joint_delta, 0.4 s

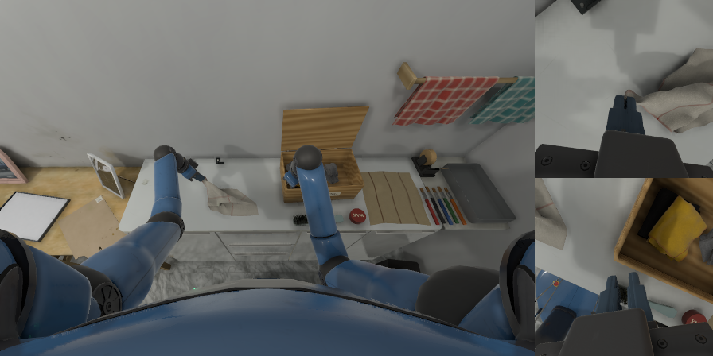R joints -16 10 115 -1 -110 -24, 498 -99 215, 24 5 -97, 63 -77 11, 14. L joints 19 29 59 20 -85 -68, 607 315 72, 15 -31 -94, -75 -66 10, 2. Torso joints 767. Base. Head 0 58. Camera 99 0 882, 53 0 -85, 0 -100 0

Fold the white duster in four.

L471555366488598518502 B500500500
